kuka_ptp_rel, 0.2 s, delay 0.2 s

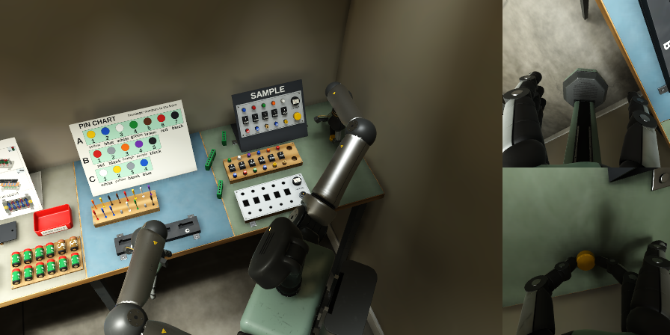R joints 30 121 -70 69 -62 37 114, 124 -830 876, 2 -3 -100, 50 -86 4, 25, tips 0 -23 144, 23 95 136, 0 20 146, -23 97 134. L joints 127 13 -112 102 -70 33 -92, 484 21 946, 0 0 -100, 0 -100 0, 126, tips 0 76 145, 23 -74 147, 0 -74 147, -23 -74 147. Torso joints 594. Base. Camera -42 483 2385, 23 -55 -80, -92 -38 0

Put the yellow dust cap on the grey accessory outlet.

R: PTP_REL {A1 1.07, A2 3.13, A3 1.69, A4 4.02, A5 -2.04, A6 -0.52, A7 0.98}
R: GRIP(10.1)
R: SET_index({index_x 0.0, index_y -0.7, index_z 1.0})
R: SET_ring({ring_x 0.0, ring_y -5.0, ring_z 2.1})
L: PTP_REL {A1 0.03, A2 -0.01, A3 0.04, A4 0.03, A5 -0.02, A6 0.01, A7 0.05}
